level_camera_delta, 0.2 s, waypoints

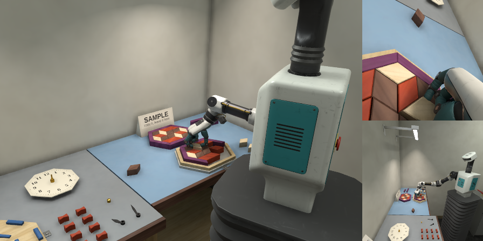R 83 691 1297, -1 100 0, -98 -1 -18, 20, tips 17 23 107, 17 69 108, 6 45 63, -10 43 56, -22 42 51. Base. Camera 730, 1 39 92, 100 -2 0

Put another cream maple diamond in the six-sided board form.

R500500500500500500504t500496500i500503500m500499500r500499500l500500500 B500500500
